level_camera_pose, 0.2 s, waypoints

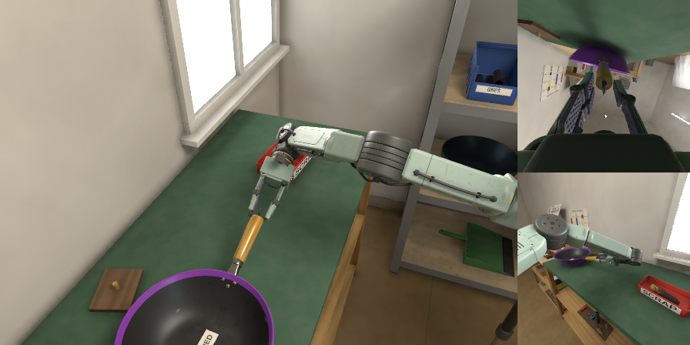R -25 717 756, -38 30 -88, 92 23 -31, 32. Base. Camera 845, -3 62 79, 100 4 0
R494679439462530412592523469032 B500500500

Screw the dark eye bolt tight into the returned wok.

R494679439462530412592498460000
